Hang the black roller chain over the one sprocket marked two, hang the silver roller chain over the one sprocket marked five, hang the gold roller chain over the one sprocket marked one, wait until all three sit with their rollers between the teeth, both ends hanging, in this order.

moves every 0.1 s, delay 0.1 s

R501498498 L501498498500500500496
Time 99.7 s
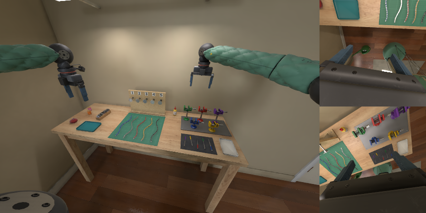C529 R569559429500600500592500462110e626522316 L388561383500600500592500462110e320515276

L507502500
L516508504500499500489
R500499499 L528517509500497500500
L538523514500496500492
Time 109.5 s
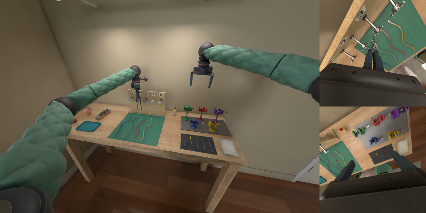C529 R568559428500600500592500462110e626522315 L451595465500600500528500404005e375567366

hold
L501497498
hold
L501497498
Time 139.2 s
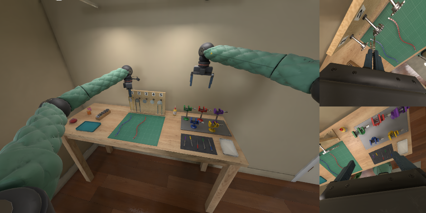C529 R568559428500600500592500462110e626522315 L434596468500600500529500404005e368566362

hold
hold
hold
hold
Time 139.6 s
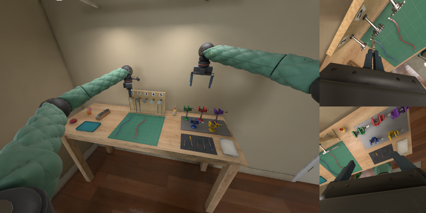C529 R568559428500600500592500462110e626522315 L434596468500600500529500404005e369566362

hold
hold
hold
hold
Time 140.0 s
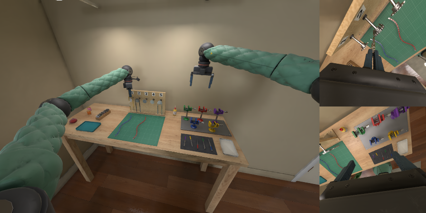C529 R568559428500600500592500462110e626522315 L434596468500600500529500404005e369566362

hold
hold
hold
hold
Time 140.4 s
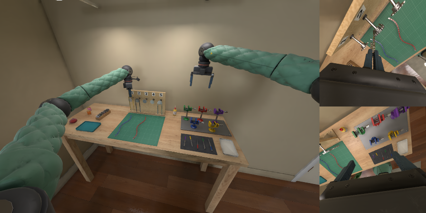C529 R568559428500600500592500462110e626522315 L434596468500600500529500404005e369566362

hold
hold
hold
L500497501500503500500
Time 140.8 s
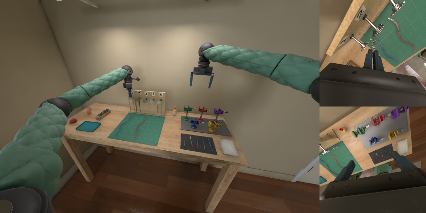C529 R568559428500600500592500462110e626522315 L434596468500600500529500404005e369566362

L500497504500506499500
L500498506500507500500
L500498506500506500500
L499498505500506500500
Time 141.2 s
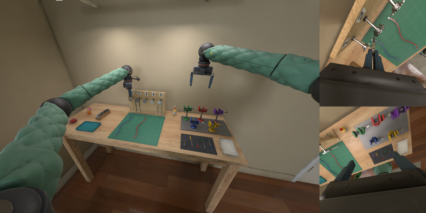C529 R568559428500600500592500462110e626522315 L434596470500600500523500403005e370566363

L498498504500505500500
L496498503501504500500
L494498502501503500500
L491498501500503500500
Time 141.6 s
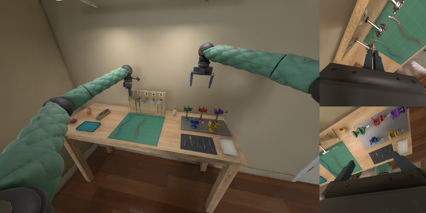C529 R568559428500600500592500462110e626522315 L433596472500600500516500401005e371566364

L492498501500503500500
L493498501500506500500
L494498501500510500500
L496497501500513500500
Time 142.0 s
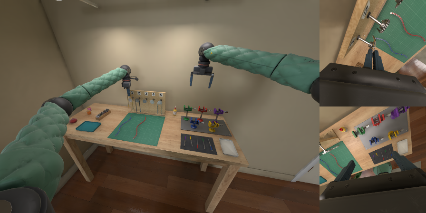C529 R568559428500600500592500462110e626522315 L430596473501600500510500400005e370566363

L498497501501516500500
L500498501501517500500
L500499500500515500500
L503500499500510501500
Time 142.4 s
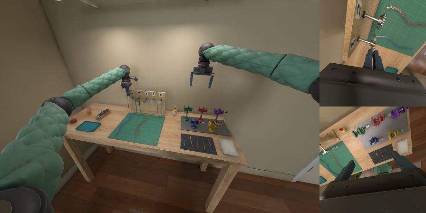C529 R568559428500600500592500462110e626522315 L428596474501600500488500401005e370566363

L505500498
L506502498
L505504498
L504506497e509502506
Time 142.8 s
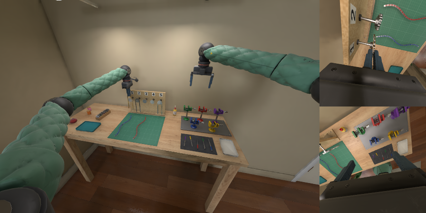C529 R568559428500600500592500462110e626522315 L430597475500600500480500402005e371566364

L503507497
L502506498500500499500
L502507498
L501503499
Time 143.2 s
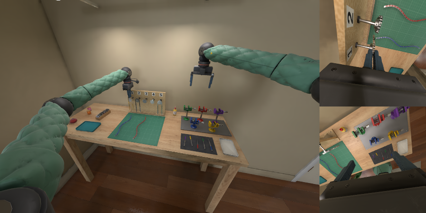C529 R568559428500600500592500462110e626522315 L431600474500600500480500402005e371566363

hold
hold
hold
hold
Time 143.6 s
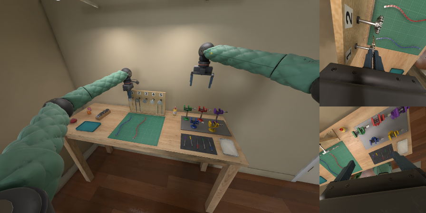C529 R568559428500600500592500462110e626522315 L431602474501600500480500402005e371567363

hold
hold
hold
hold
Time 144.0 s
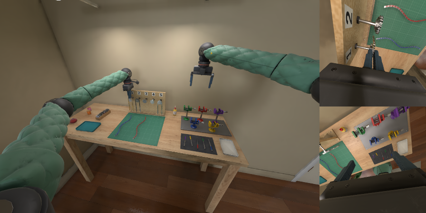C529 R568559428500600500592500462110e626522315 L431602474501600500480500402005e371567363

hold
hold
hold
L501498498500500500518
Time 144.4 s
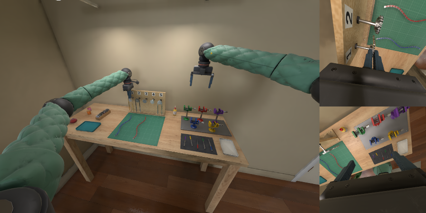C529 R568559428500600500592500462110e626522315 L431602474501600500480500402005e371567363

hold
hold
hold
hold
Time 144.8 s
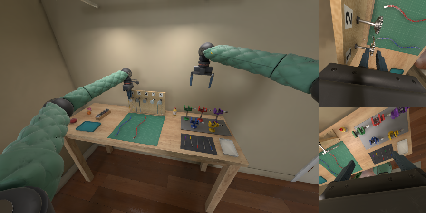C529 R568559428500600500592500462110e626522315 L431602474501600499480500402023e371567363

hold
hold
hold
hold
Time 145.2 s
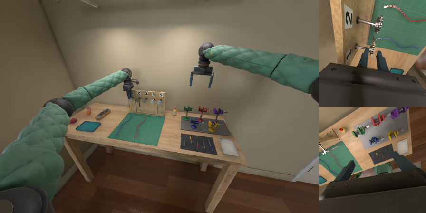C529 R568559428500600500592500462110e626522315 L431602474501600499480500402023e371567363

hold
L500495499
L500491498
L500487497
